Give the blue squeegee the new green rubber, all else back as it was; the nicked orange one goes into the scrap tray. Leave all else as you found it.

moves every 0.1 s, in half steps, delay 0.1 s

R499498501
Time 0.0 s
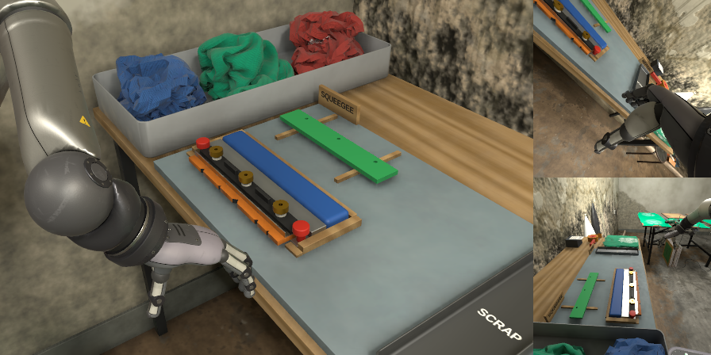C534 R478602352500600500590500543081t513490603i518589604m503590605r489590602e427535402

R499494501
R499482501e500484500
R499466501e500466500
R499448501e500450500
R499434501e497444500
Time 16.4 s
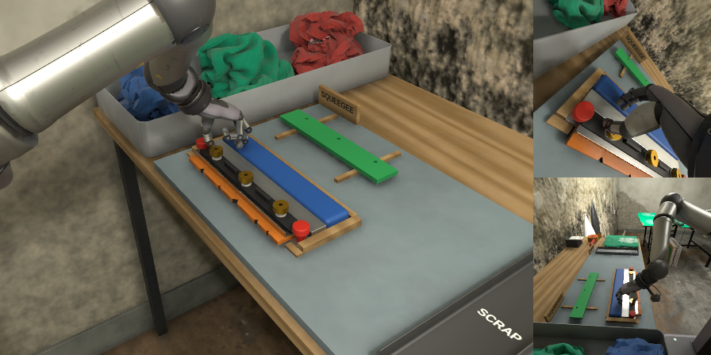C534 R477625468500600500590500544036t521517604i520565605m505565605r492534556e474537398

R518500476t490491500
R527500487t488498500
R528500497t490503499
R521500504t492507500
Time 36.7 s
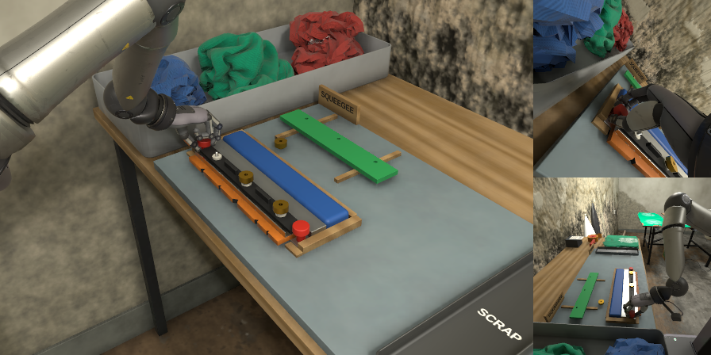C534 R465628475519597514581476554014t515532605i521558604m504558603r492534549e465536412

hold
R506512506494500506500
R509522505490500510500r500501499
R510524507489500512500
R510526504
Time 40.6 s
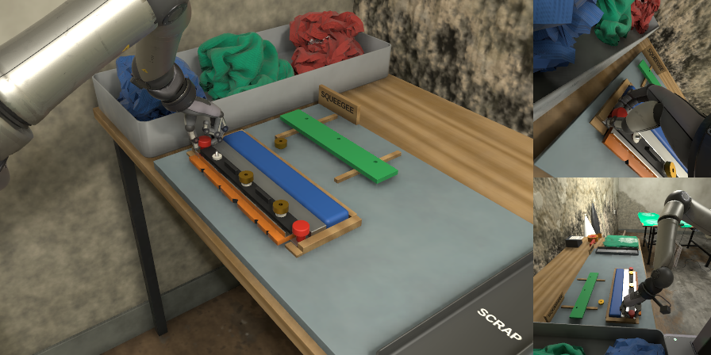C534 R466628476494600496583507556015t515525606i520552601m505554601r492536547e467535408

R506514500t503542478i498490498m500491498
R506510500t500516496i499496500m500497500
R506504500t500499500i500501500m500501500
R504500498t501499500i500502501m500502501
R501494499500500500500t501499499i500505501m500504501
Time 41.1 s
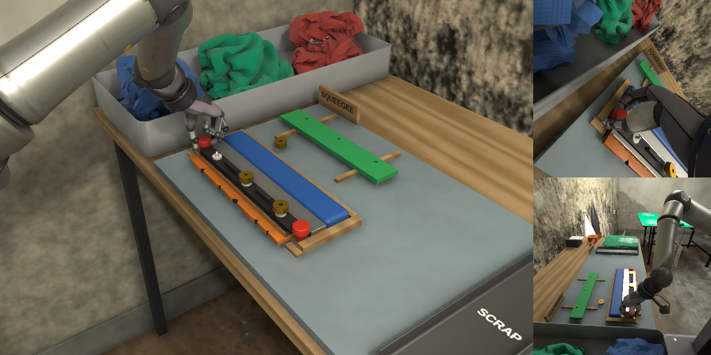C534 R466628476493600495583508556018t514522607i519551600m504554600r492536547e467535408

R498488496504500493500t501499499i500506502m500506501
R497488497507500490500t499490498i501516504m501513503r500499504
R496490499507500490500t497506498i501506504m501502504r500498508
R496494499504500493500t497506499i500501503m501500504
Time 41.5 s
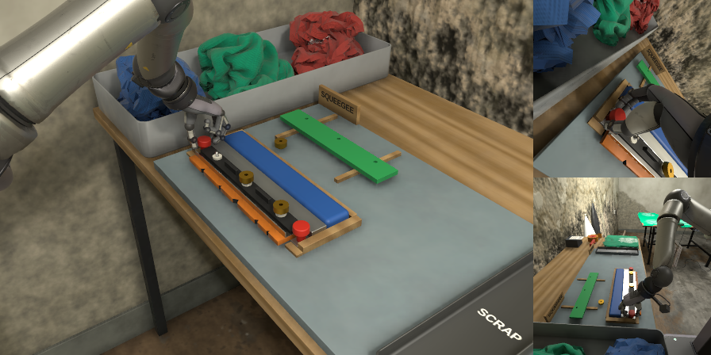C534 R467627476495600497583506556029t516518606i520558603m505560602r492536548e467534408

Rt498505499i500497501m500497502r500499505
Ri500495500m500495500
Ri500495500m500494500
Ri500495500
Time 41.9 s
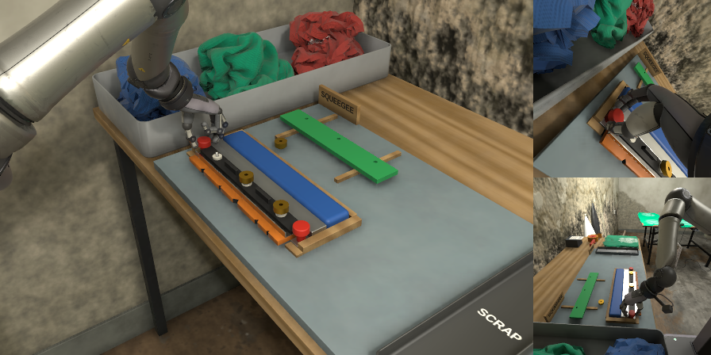C534 R466626476498600498583502556027t513520605i520560605m505560606r492534555e466533408

Rt499500500i500495500m500495500
Ri500495500m500494500
Ri500495500m500499500
Rt500501500i500494500
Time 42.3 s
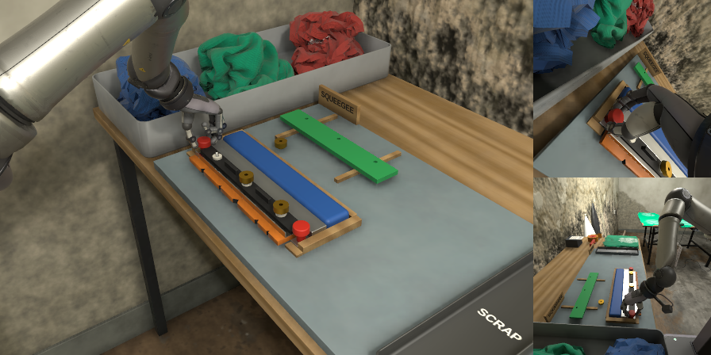C534 R467626476498600498583502556022t512519605i520554606m505554606r492534556e466533408

Rt500505499i500498499m500497498
R499494499t501510498i499497499m500494498r500500498
R499488499t501513497i499496498m500493498
R500480500r500500497
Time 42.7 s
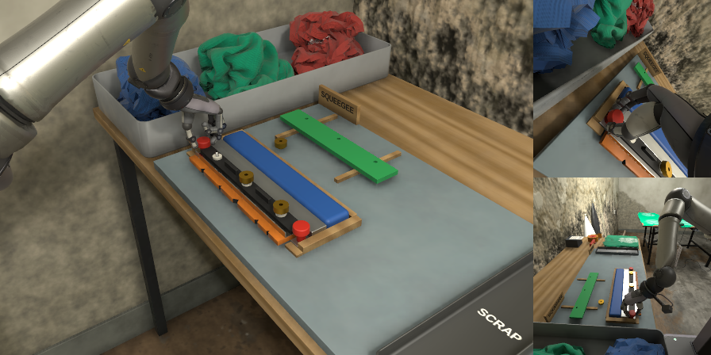C534 R467626476498600498583502556021t512519605i521552606m506553605r492534555e466533408

R499476501i499495498
R499472501r500500498
R497472500r500500498
R497480500
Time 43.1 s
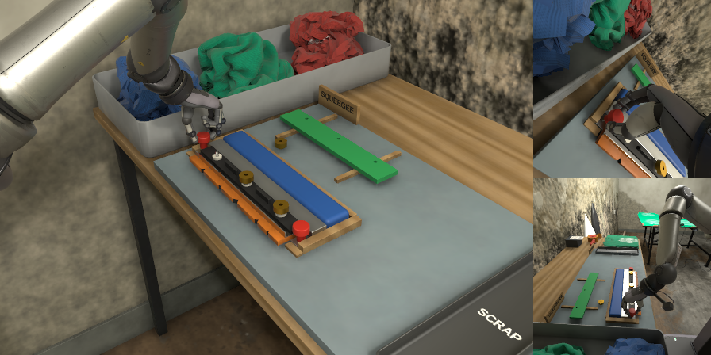C534 R467623476498600498583502556020t512520604i520552605m506553606r492534552e465531407

Rr500500498
hold
Rt501511498r500500498
hold
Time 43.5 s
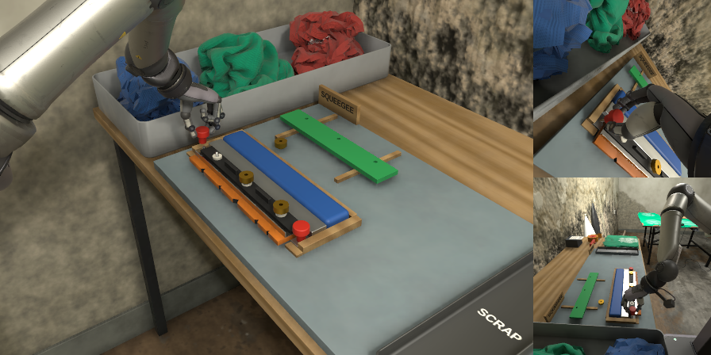C534 R467620476498600498583502556020t512520604i520552605m506553606r492534550e465529406

hold
R513490498500504500500r500501498
R530482498500508500500
R559482496501514499500
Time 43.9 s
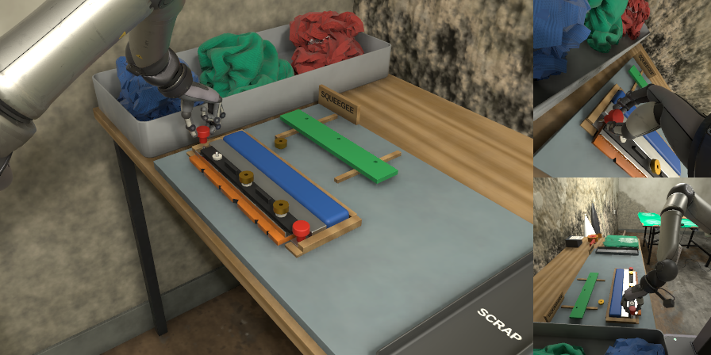C534 R467620476498600498583502555020t512520605i520552605m506553606r492534548e465529405

R583488494501520499500
R607496492500526497500r500501500
R624498492500530497500
R634500490500532497500
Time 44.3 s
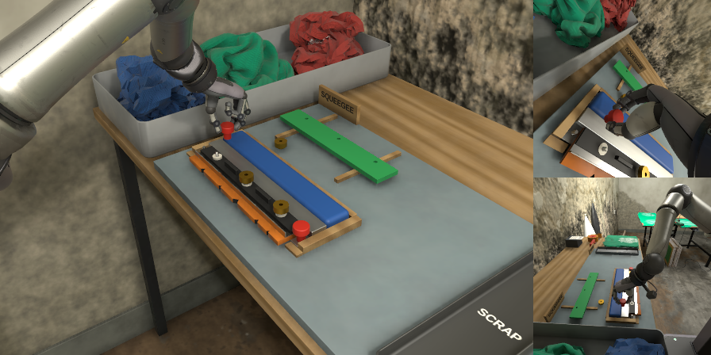C534 R481618475499600499589502545020t512520605i520552605m506553606r492535547e467530403

R634502490501532499500
R623514490501528499500
R600528491501524499500
R566544494
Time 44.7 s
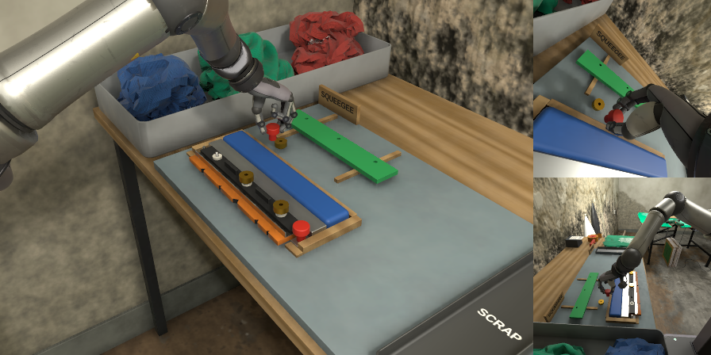C534 R503619473499600499596501529020t512520605i520552605m506553606r492536547e471535401

R534550496t502512497m499493497
R511542500500504497500
R501528499t501509498i499496499m499495498
Rt500503500i500499500m500498500
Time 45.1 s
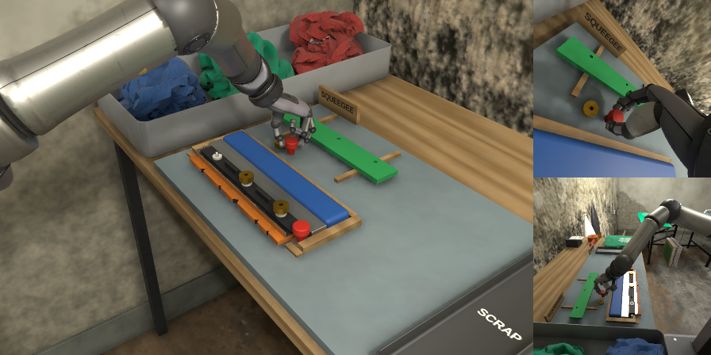C534 R509627473500600499597500524020t513520605i520552605m505553605r492536547e473542404

R497502500500500500500t499499500i500501500m501501500
Rt499498500i500502500m501503500
Rt499497500i500503500m501504500
Rt500496500i500504500m500505500
